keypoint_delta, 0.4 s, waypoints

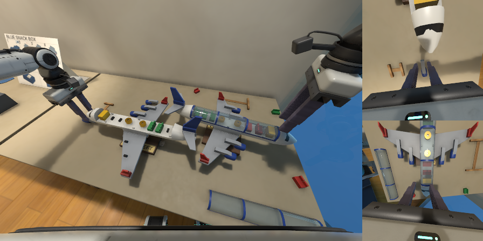R 312 274 235, 0 100 0, 49 0 87, 45. L -438 414 395, 0 100 0, -25 0 -97, 31. Base. Head 0 49. Camera 474, 0 75 66, 100 0 0

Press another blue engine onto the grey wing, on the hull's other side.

R501500499498500502498500502 L500514500 B500500500 E500500
